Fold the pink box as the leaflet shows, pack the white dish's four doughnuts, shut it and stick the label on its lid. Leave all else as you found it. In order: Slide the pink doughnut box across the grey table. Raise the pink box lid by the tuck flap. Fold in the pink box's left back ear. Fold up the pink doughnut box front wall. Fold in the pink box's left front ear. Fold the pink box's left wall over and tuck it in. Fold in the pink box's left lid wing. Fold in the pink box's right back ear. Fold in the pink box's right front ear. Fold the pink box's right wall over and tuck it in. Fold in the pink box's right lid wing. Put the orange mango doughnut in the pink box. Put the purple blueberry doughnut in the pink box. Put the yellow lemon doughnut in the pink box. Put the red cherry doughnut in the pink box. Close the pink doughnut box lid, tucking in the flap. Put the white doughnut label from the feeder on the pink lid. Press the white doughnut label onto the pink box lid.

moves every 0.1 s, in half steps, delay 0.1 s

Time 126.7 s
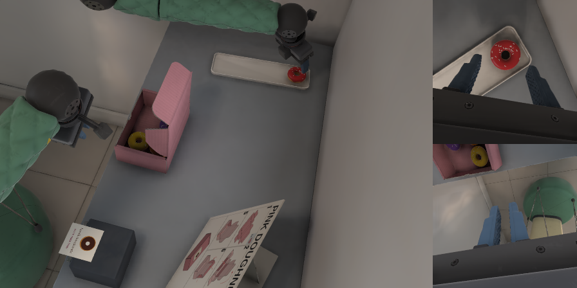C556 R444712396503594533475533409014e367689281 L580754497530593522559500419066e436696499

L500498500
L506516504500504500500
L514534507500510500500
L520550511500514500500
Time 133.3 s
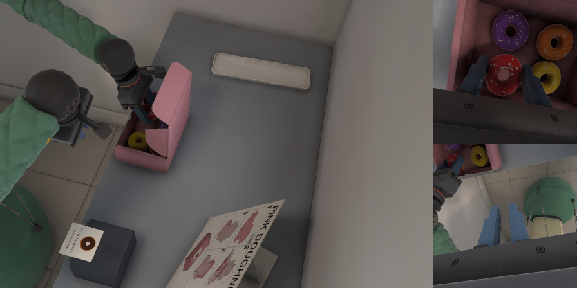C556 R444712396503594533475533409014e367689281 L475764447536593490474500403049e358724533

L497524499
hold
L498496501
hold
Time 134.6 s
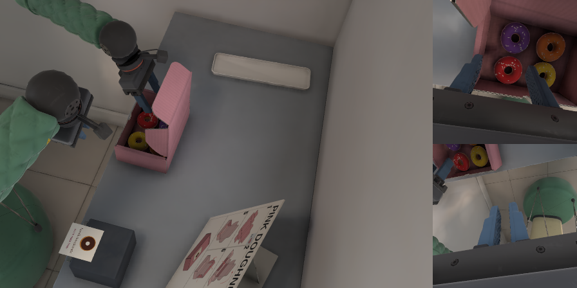C556 R444712396503594533475533409014e367689281 L477751453536593490474500403064e361722537

R499496503500502500503 L527490597495502504492
R508496508499510503500 L534496579490502511500
R519496514496518506507 L537500556483504521500
R532496523494528507500 L541502530478506525492
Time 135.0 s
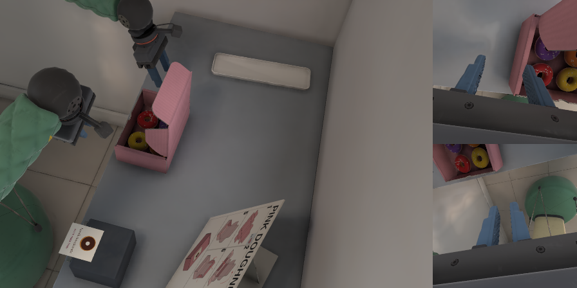C556 R445712397504595532470532410021e368689282 L484749472530594484473493404056e361715549

R541496530492534508504 L537506510476506526500
R540496533493536509500 L533504501476506526492
R540494533493538509504 L530502500474506526500
R540492533491538510500 L532502497477506527492
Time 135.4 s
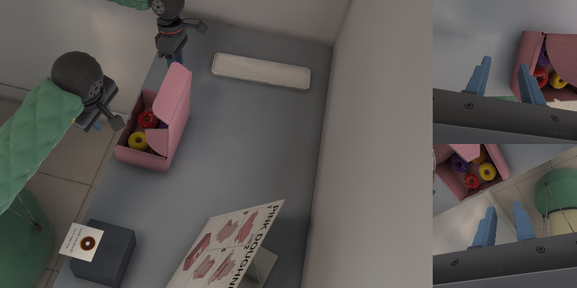C556 R456711405504597525443523421029e378691295 L493751474508593464472467410040e373713547

R538492532491536510505 L532504493479506527500
R538492532493536509500 L537506484480506528492
R540494533493538509504 L539510474481506532500
R540494533492536508500 L540512465486508532492
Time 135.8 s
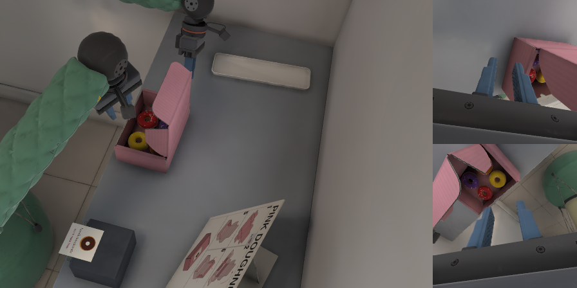C556 R463711411503598520425515436038e385691304 L500753473490587451477450416024e384713541

R540494533492536508504e543488564 L541516458488508533500
R539494531493536509500e542486562 L540516457490508533493
R538492532493538509505e542484562 L534516448489508531500
R537492534493538509500e551466552 L512518432487506530497e580482433
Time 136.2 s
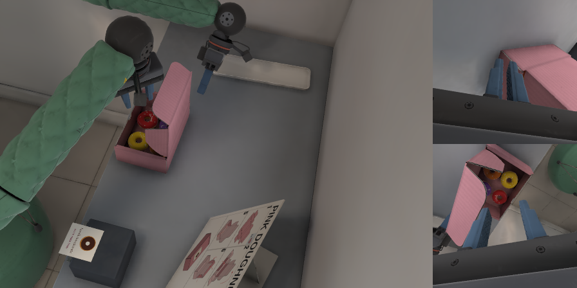C556 R473710418499599514409505458047e392689317 L509757464466576445486438423008e402711528

R538492533492536508504e553456547 L487522419484504524500e553490440
R538492533492536508500e545468559 L475522428487502516500
R537492534493538509504e537480571 L472516440490502511500
R537492534493538509500 L482506469
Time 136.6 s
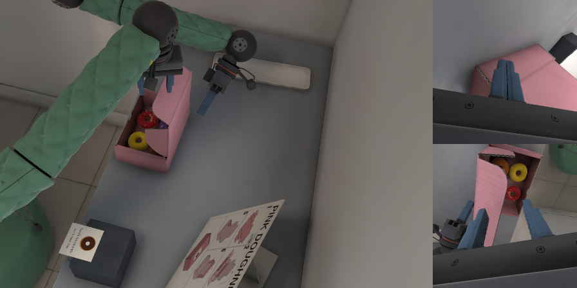C556 R482709426495600509401497485055e401683327 L508763448453563439495429430000e411711516

R538492533493536509505 L493500490498500501500
R539492535491536510500
R538494532492534508500
R529494527494530507500
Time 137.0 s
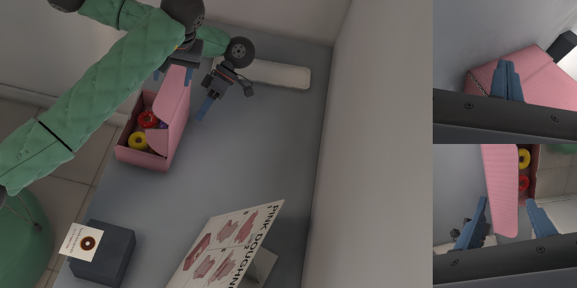C556 R491708434489599505401489512060e407680342 L507764446452562438495427432000e411712513

R521494519496522506500 L497494499
R511494510497512503500
R501496502499504498503
hold
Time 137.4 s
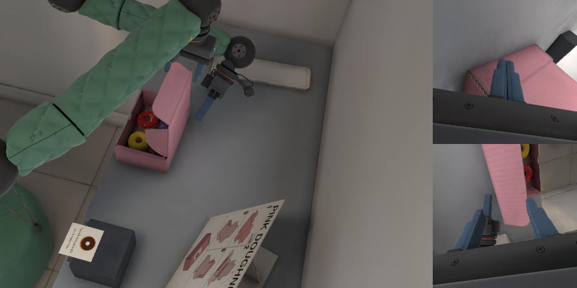C556 R495708437486599503405485526060e410677351 L507763446452562438495427431000e411712513

hold
R496496500500500500500
hold
hold
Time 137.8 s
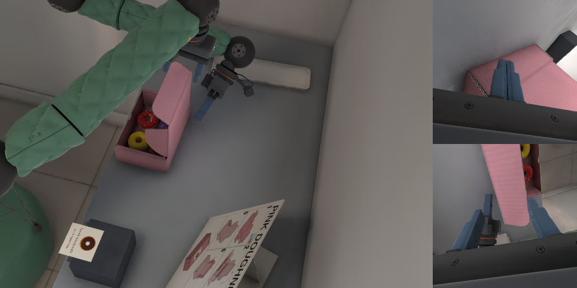C556 R495708437487599504404486526063e410677351 L507763446452562438495427431000e411712513

hold
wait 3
R497496497
hold
hold
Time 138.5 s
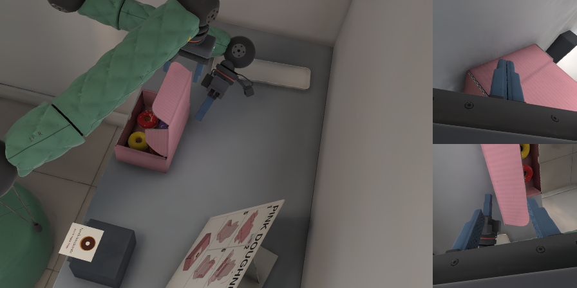C556 R495708437487599504404486526063e410677351 L507763446452562438495427431000e411712513

hold
R496518500501500502500 L487496484
R493540499e499504513 L477496471
R490552498501500502500e497508512 L470498465
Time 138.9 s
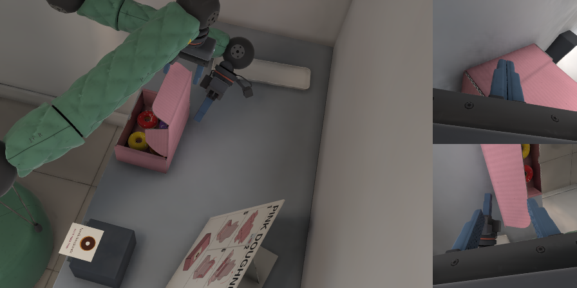C556 R495711437486599504405485526063e410678351 L505763444452562438495427431000e410713513

R490552498502500504496e496508515 L471496469
R489550500 L472496475
R487540501501500502492 L478496484
R484528503500500500492 L485498491
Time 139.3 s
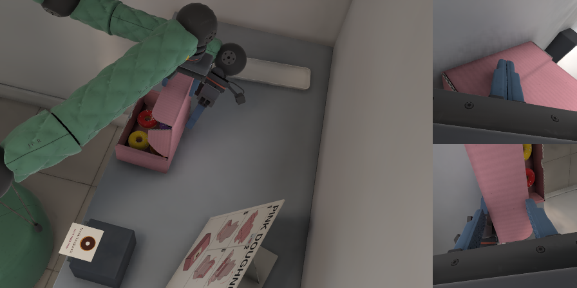C556 R493722437483599505405483526055e407681351 L500763438452562438495427431000e406716512

R482516503498500496492
R477506503499500494492
R472508506498500490494
R462512508495500485500
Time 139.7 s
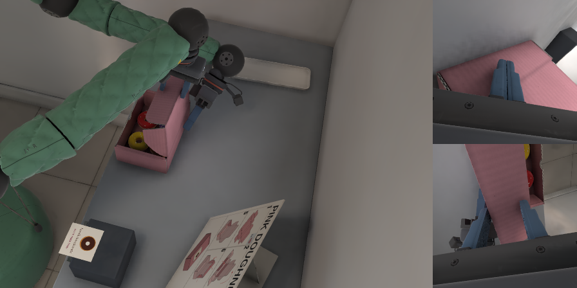C556 R489726438486599504405485526042e405685351 L499763437452562438495427431000e405716512

R456516510494500481500
R455524511494500476500
R453532512493500475500e477524482
R455538511493500475500e478524484 L497498499
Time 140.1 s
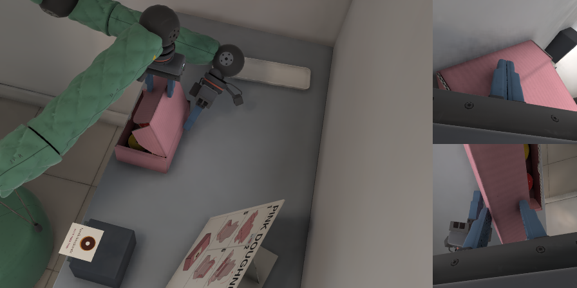C556 R481730441501600500404501526042e399691346 L499763437452562438495427431000e405716512

R462542508494500476500e477524488
R468548507495500478500e477524492
R474548505492500477500e478522494
R479546502493500479500e470532506 L497496499
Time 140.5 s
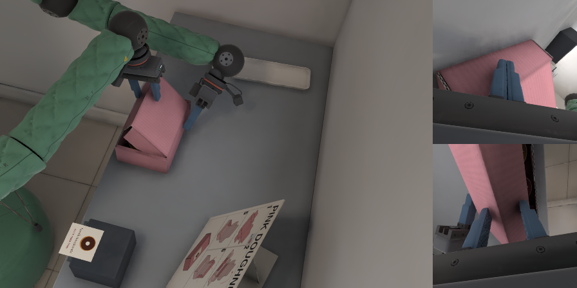C556 R473739443518598495405519526042e394696341 L499763437452562438495427431000e405716512

R484542503496500480500e459544516
R487536501496500480500e453548522
R489532500495500483511e455544526
R489526500e465534526
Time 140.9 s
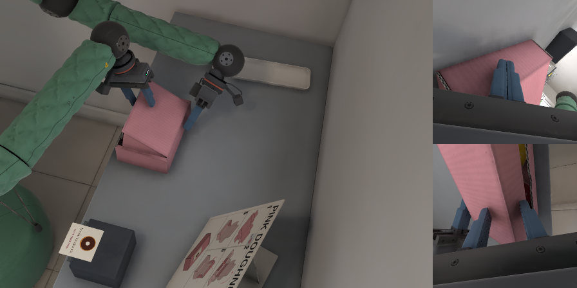C556 R470747444532594491409533525043e385705342 L499763437452562438495427431000e405716512

R487524501501500502521e471528528
R486520502505500515500e473526538
R484516503507500527500e477524552
R484518503511500535500e491512550
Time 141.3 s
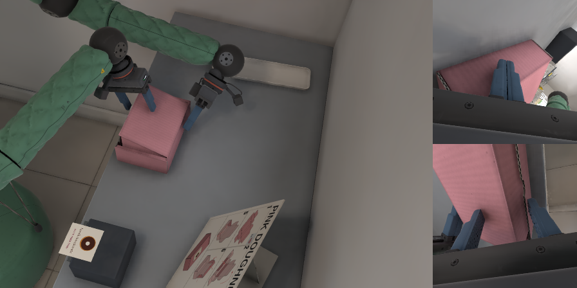C556 R468753444524597493407525525064e376713350 L499763437452562438495427431000e405716512

R488518503511500536500
R492516501509500531500
R496512500506500524503
R497506497504500514500
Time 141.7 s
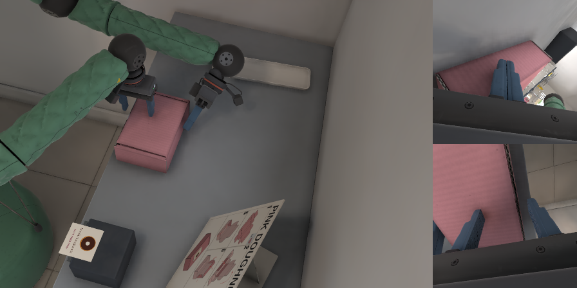C556 R466756445504600499404504526064e376714355 L499763437452562438495427431000e405716512

hold
hold
R497498499
hold
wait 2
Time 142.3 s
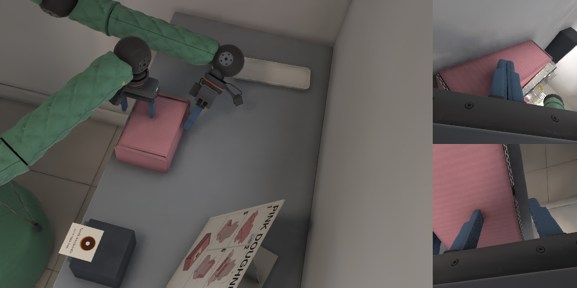C556 R466757445500600500404500526067e376714356 L499763437452562438495427431000e405716512

R497470499 L503490501
R497440497500498500497 L507484501
R495422489502488499500e526480484 L512478503
R493426479501478497500e528478468 L515474504500498500506
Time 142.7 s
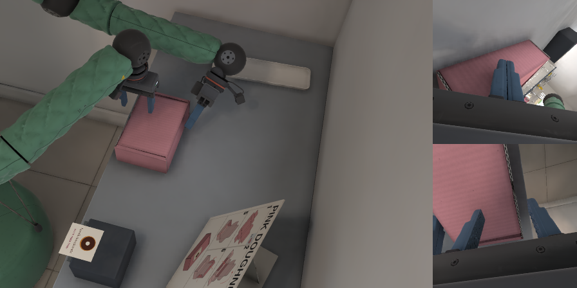C556 R466749444500600500403500525064e377713356 L500762438452562438495427431000e406716512

R491444469503470497500e521480458 L515468504500496496500
R489464465503464497496 L511466504503492492508
R489472464503462497500 L507466506504490489500
R487474464505462496500 L502468506504490489504
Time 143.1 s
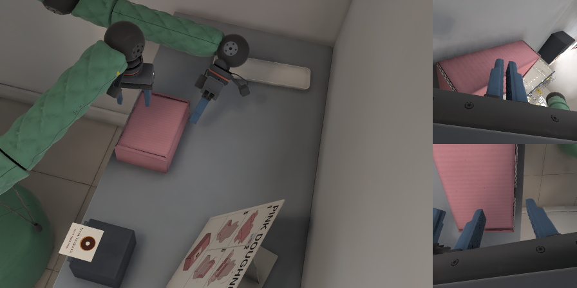C556 R465739438503600502400503502060e380710346 L504756439456564437496428430006e407715513

R487474464505460496500 L502470504504488489500
R489476464504460498496 L503470501502488490503
R489476465504462498500e512478451 L503472503502490490500
R489474465505462496500e512476451 L502472504504490489503
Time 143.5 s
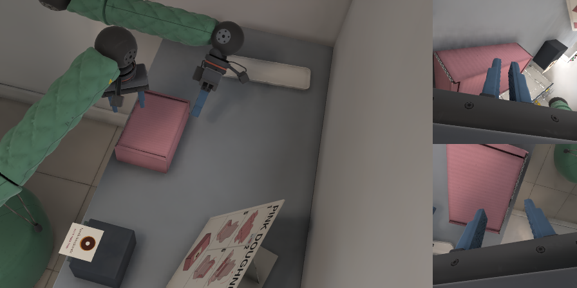C556 R463734431504600506404505473056e380707335 L505750440467569435496431428013e403715517

R489474464505462496500e509478450 L501470502504488489500
R487474464503464497496 L501470502502490490503
R488474466503462497500 L502474504503492492500
R488476466503462497500 L502478504501492493500
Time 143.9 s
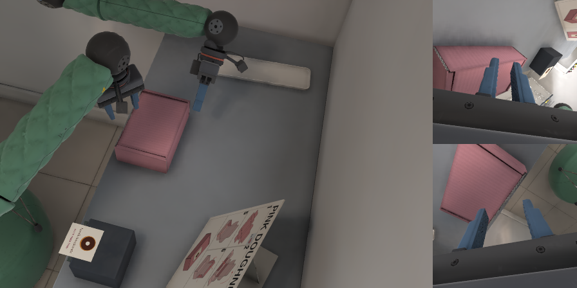C556 R461729423504599510415509447052e381703323 L505744441477573435497433426019e400716521

R490478472503468497500 L501484502502494495500
R492484477504476498500 L500486500502496495500
R494490487 L498490501501498497500
R498496494500496500500
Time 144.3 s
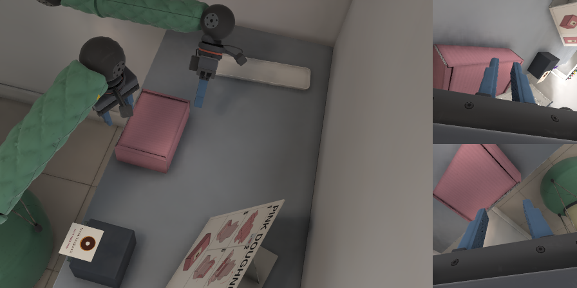C556 R459725418504599514429512431052e381700314 L506742441482574436497434425019e399716523

hold
L497496499
hold
R495496498
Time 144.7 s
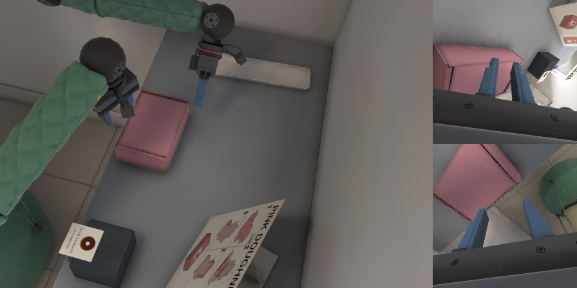C556 R459725418504599513429512430052e381699314 L506742441482574436497434425019e398716523

B501497495
B505490481
B509481463
B512474450
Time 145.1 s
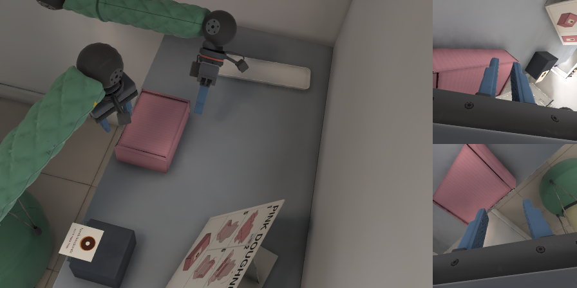C556 R459725410504599512427511433052e378700310 L507742431480574436494434425019e401716518

B512473449
B511476455
B508484470
hold
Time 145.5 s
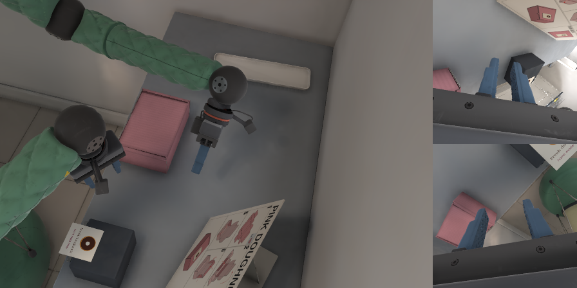C556 R456725373506599513418512444052e362700288 L506742388471575440484435426019e414716491

hold
hold
R502500499
hold
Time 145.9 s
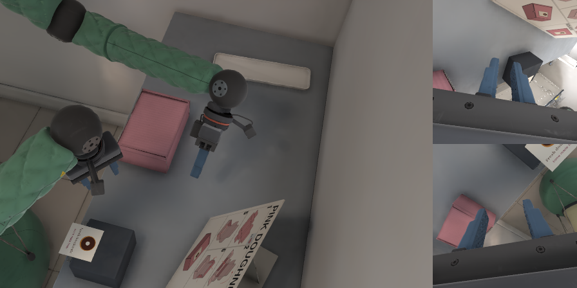C556 R456725375506599512418512445052e360700286 L506742389470574440483434427019e415716488

hold
hold
hold
hold
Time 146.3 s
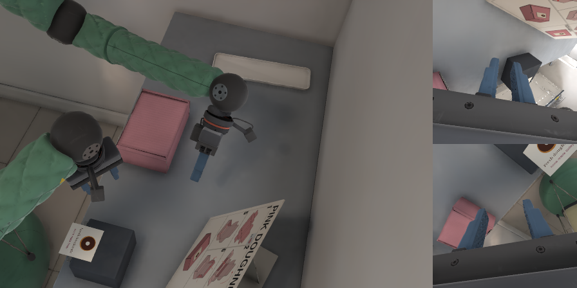C556 R456725372506599513417512445052e359700285 L506742386470574440483434427019e416716487

hold
hold
R492500491496492495500 L493494505502500499500
R486504482490484491497 L489490516504500498500
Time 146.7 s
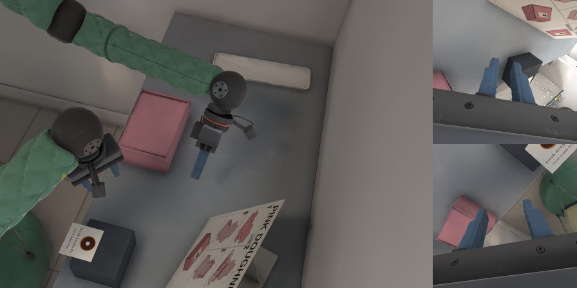C556 R455725373507599511419512443052e359699285 L506742388471575440483434426019e415716488

R482506479486476488500 L484486529506500498500
R481506480483472486500 L482486538507500497503
R480508478480470485500 L481484547509500496500
R481508480480470485500 L479484553510500498500
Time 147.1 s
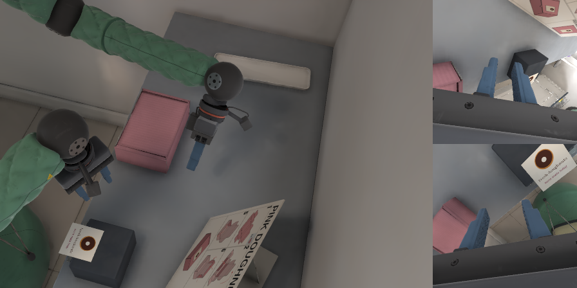C556 R452727369514599503431512429049e358697280 L503740394472578444482438424022e414715493

R482508477481470486500 L478482551510500498500
R482508477481468486497 L478482551509500496500
R482508477480468485500e497470462 L478482551509502496500
R482506479482470484500 L478484551510502498500
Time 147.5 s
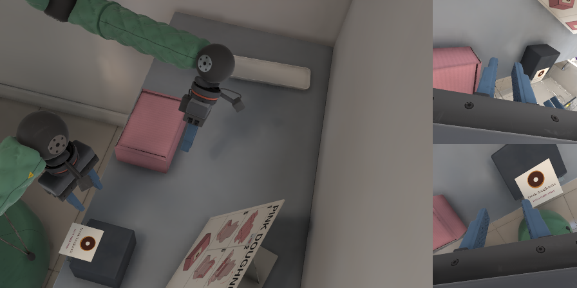C556 R449730364525596493450507414048e356692272 L499736406474582449481444420022e411712503

R480506478483470486500 L478482551510500498500
R480506478481470486500 L477482553509500496500
R481506480480470485500 L477482553509500496500
R481508482480470485500 L477484553510500498503
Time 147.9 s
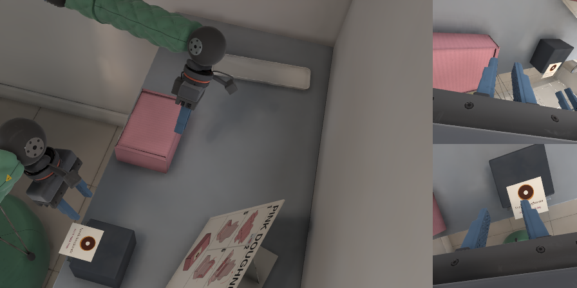C556 R446732360538592487471499404046e354686264 L495733417476586455479450416022e407708513

R481506480483470486497e490472467 L478482551510500498500
R482506479483468486500e489470465 L479482553511500495504
R481506480480468485500e488474468 L477484552510502498500
R481506482480470485500e488476472 L478482551510502498500
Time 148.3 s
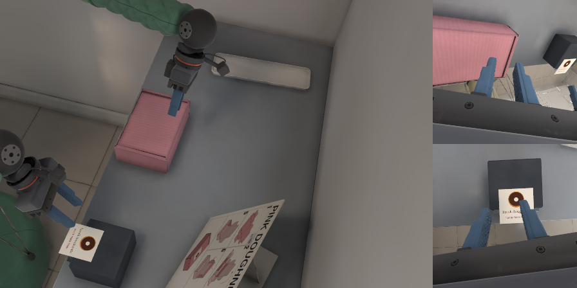C556 R442734355553583485496485401043e350680254 L490730430478590463478458412026e403702526

R481506482483470486500e485474471 L479482553509500496500
R482506484482470484500e484476472 L477482553509500496500
R479508483480470485500e484476472 L477482553510500498500
R480506485481470486497 L478482551510500498500e497462543
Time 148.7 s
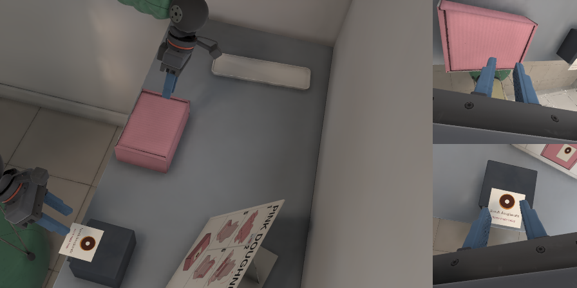C556 R439735352564576487513473405043e347676249 L486727439480593468477464410026e399698533

R481506482481470486500 L479482553512500497500e496458545
R480506485482470484500 L478482551510500498503e491466539
R480506485482468484500 L477482552509500496500e486472532
R479506483480468485500 L477482553509502496500
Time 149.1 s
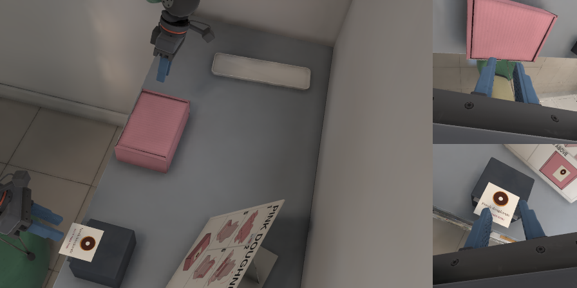C556 R435737349574567493529458414040e342671243 L482724451482595475477471407029e396690543

R479504483480470485500 L477482553510502498500
R478506485483470486500 L478484551510500498500e493456538
R478506485483468486500 L481484547509500496500e494454537
R480506485480470485497 L483484540509500496500
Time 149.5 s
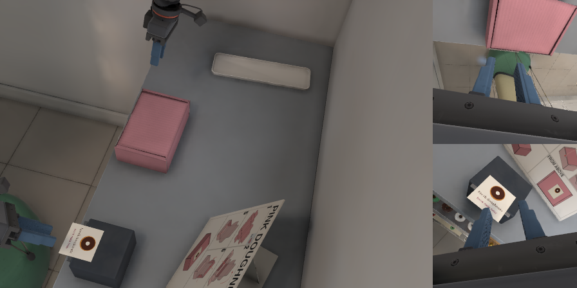C556 R431739345582558502542443429040e336666237 L478721462484597482475478406029e391683551

R478508485480470485500e482476479 L485488531
R478508485483470486500e482476479 L490490522504500500500
R478506485482468484500e481476480 L492494512
R478506485480470485500 L495496504502500499500
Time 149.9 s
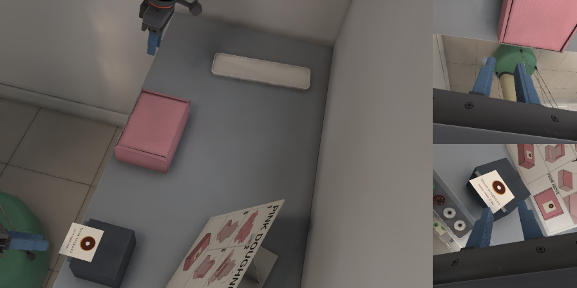C556 R427741342586549514549429449037e331661233 L476719468485598486475482405029e387678556

R477506488481470486500
R477508486483468486500
R475506487482468484497
R477506486482470484500e481482486
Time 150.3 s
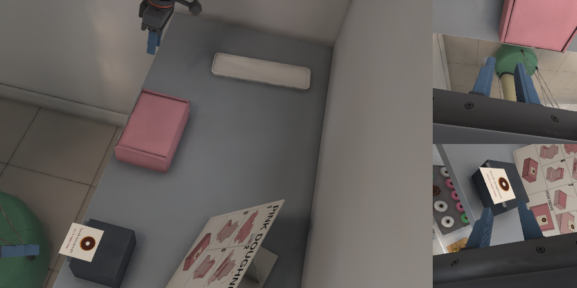C556 R423743340586542528549418471037e325657228 L476719468485598486475483405029e387678556

R480506489484476487500
R485504491488482492500
R491502495494490496500
R495498498499496498500
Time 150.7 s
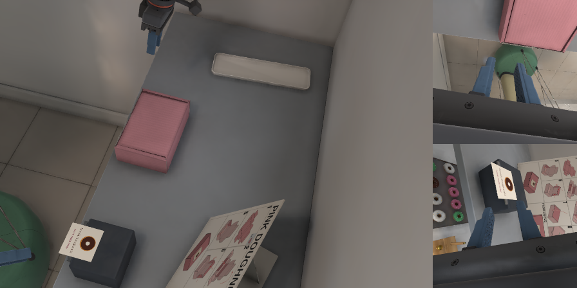C556 R419744337584539537546412488034e321654226 L476719468485598486475483405029e387678556

hold
hold
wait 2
L497498497
hold
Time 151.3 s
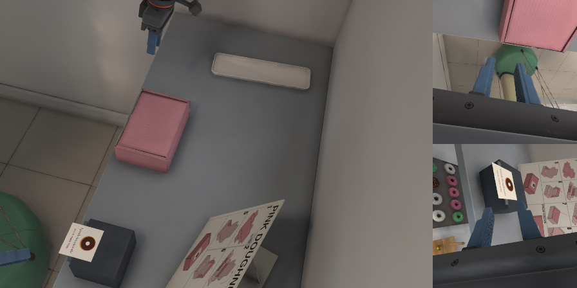C556 R419744337584538538546412488034e320654225 L476719468485598486475483405029e387678556

hold
hold
R517510508499500498500
R538522516498498494500
R549528522499498492500e546534530
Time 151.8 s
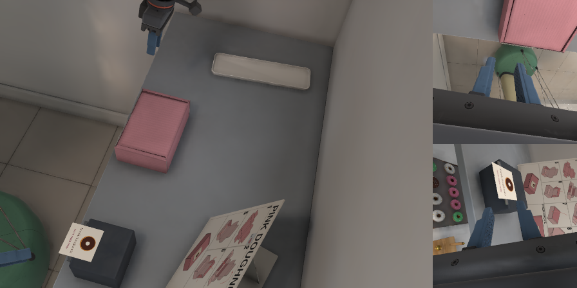C556 R422746339584538538545411489034e324657228 L476719468486598486475483405029e387678556

R551528522
R543522519498500496500
R532514514498500496496
R524506511
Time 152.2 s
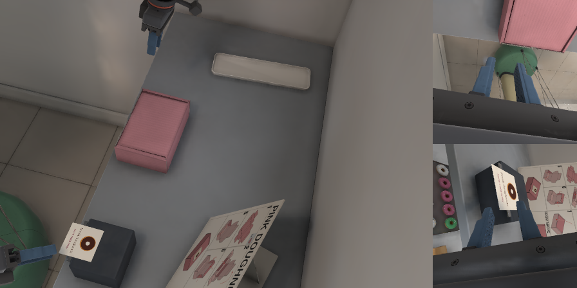C556 R431751343585535538542410490034e330662232 L476719468485598486475483405029e387678556

R521504508
R511502506 L496496500
R503500503
hold
